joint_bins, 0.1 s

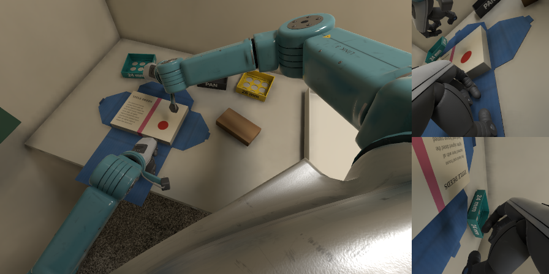R joints 78 28 -98 85 12 -56 35, 642 -165 67, 47 -50 -73, 76 65 4, 22, tips 16 21 107, 17 72 108, 7 44 72. L joints 26 14 -56 110 3 -74 33, 405 -13 -3, 4 -2 -100, -87 49 -5, 11, tips 17 -28 106, 18 -66 108, 6 -43 74. Torso joints 308. Base. Head -29 60. Camera 125 -32 546, 44 -25 -87, -49 -87 0

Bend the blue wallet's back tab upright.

130 121 132 118 142 118 132 54 128 129 127 128 127 128 128 128 128 128 128 128 128 128 128 128 31 128 128 128 128 128 128 128 128 128 128 128 128 128 128 128
